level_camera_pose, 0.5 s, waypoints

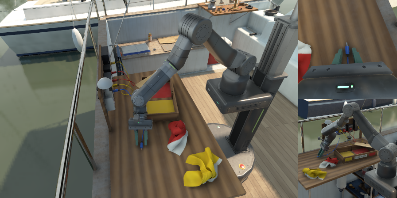R -77 745 526, -2 85 -53, -100 0 3, 32. Base. Camera 765, -4 66 75, 100 5 0
R481686381498585447400500503032 B500500500

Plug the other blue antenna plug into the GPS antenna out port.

R481687381498585447400500503000
